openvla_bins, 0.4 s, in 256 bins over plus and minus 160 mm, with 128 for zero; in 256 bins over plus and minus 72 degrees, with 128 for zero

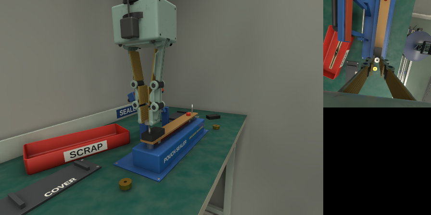R -32 16 427, 3 97 23, 85 10 -52, 19. Camera 257, -3 -97 -23

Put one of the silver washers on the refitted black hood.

128 129 129 128 128 128 0
